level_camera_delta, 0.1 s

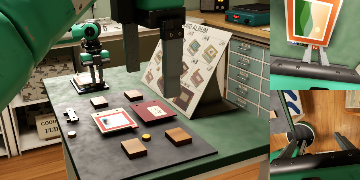R 13 141 418, 0 100 0, 40 0 -92, 110. L -180 433 1240, 2 100 -6, 93 0 36, 19. Camera 474, -2 36 93, 100 6 0

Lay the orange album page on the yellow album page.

R500500500500500500500 L500500499500500500517
